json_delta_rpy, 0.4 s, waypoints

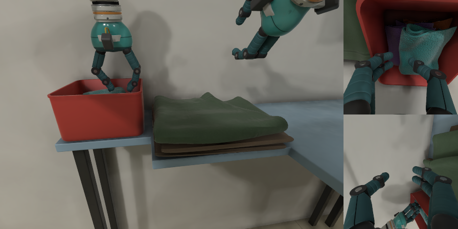R 556 -224 1005, 94 -2 -34, -34 0 -94, 50, tips 0 -34 145, 12 33 147, -12 33 146. L 631 59 888, 17 -2 -99, 0 100 -2, 32, tips 0 25 146, 12 -24 147, -12 -24 147. Base. Head -8 23. Camera 192 -14 981, 91 -14 -39, -15 -99 0

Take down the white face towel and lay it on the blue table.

{"right": {"position": {"x": -0.1, "y": 0.2, "z": 0.0}, "thumb": {"thumb_x": 0.0, "thumb_y": -0.1, "thumb_z": 0.0}, "index": {"index_x": 0.0, "index_y": 0.1, "index_z": -0.1}, "middle": {"middle_x": 0.0, "middle_y": 0.6, "middle_z": -0.1}}, "left": {"position": {"x": -6.6, "y": 5.4, "z": 30.3}, "rotation": {"roll": 0.3, "pitch": -4.7, "yaw": 0.0}, "thumb": {"thumb_x": 0.0, "thumb_y": 0.7, "thumb_z": 0.0}, "index": {"index_x": 0.0, "index_y": 0.2, "index_z": 0.0}, "middle": {"middle_x": 0.0, "middle_y": 0.1, "middle_z": 0.1}}}
